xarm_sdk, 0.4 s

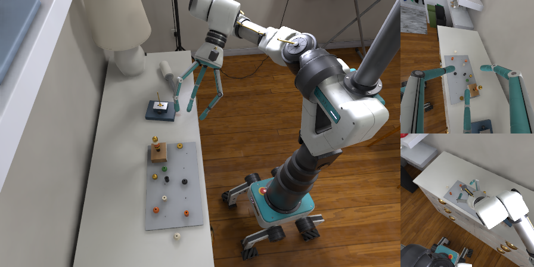R 443 -138 1099, 51 52 -69, 69 -72 -4, 75, tips 0 -42 200, 39 22 200, -39 22 200. Camera 533 337 1689, -14 -54 -83, -96 26 -1
arm.set_servo_cartesian([442.8, -138.3, 1098.6, -176.9, -46.6, 41.2])
arm.set_gripper_position(364)
arm.move_thumb(0.0, -42.2, 199.8)
arm.move_index(38.8, 22.3, 199.8)
arm.move_middle(-38.7, 22.3, 199.8)

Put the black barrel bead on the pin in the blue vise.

arm.set_servo_cartesian([480.5, -113.9, 1041.2, -176.7, -30.9, 34.9])
arm.set_gripper_position(178)
arm.move_thumb(0.0, -21.2, 199.9)
arm.move_index(21.1, 12.6, 199.8)
arm.move_middle(-21.1, 12.6, 199.8)
